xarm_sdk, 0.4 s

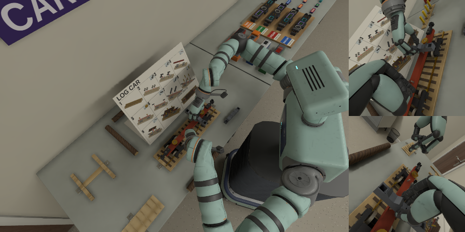R 505 12 955, -1 0 -100, 42 91 0, 11, tips 13 26 104, 20 49 106, 5 49 105. L 494 154 992, 0 0 -100, -53 85 0, 0, tips 18 -37 67, 15 -40 105, 5 -37 62. Base. Camera 451 435 1711, 17 -46 -87, -96 -28 -4
right.set_servo_cartesian([504.6, 11.7, 955.1, -179.9, -0.5, 155.1])
right.set_gripper_position(112)
right.move_thumb(12.6, 26.0, 104.3)
right.move_index(20.3, 48.9, 105.6)
right.move_middle(5.4, 49.5, 105.3)
left.set_servo_cartesian([493.8, 153.7, 992.1, 180.0, 0.1, -147.8])
left.set_gripper_position(0)
left.move_thumb(17.6, -37.2, 67.3)
left.move_index(14.8, -39.9, 104.6)
left.move_middle(5.0, -36.8, 62.3)
base.move(0.0, 0.0, 0.0)

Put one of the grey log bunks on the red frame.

right.set_servo_cartesian([504.1, 11.5, 941.3, -179.9, -0.5, 155.1])
right.set_gripper_position(0)
right.move_thumb(14.5, 45.9, 97.4)
right.move_index(18.0, 38.0, 101.7)
right.move_middle(5.2, 40.5, 101.3)
left.set_servo_cartesian([493.9, 153.7, 992.0, 179.9, 0.1, -147.8])
left.move_thumb(18.0, -37.3, 67.9)
left.move_index(15.0, -38.9, 104.6)
left.move_middle(5.0, -36.8, 62.2)
base.move(0.0, 0.1, 0.0)
